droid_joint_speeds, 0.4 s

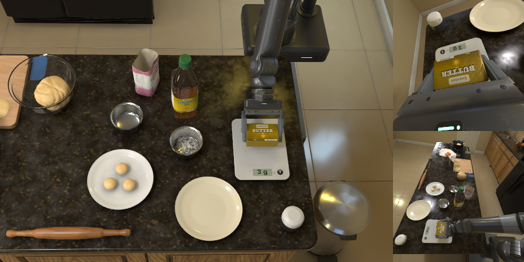R joints 27 14 9 127 139 19 28, 634 -131 985, 82 0 -57, -1 -100 0, 99. Camera 1320 -388 2213, -50 4 -86, 2 100 3

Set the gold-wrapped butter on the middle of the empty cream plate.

[0.01, 0.00, 0.01, -0.01, -0.03, -0.01, 0.03, 0.12]
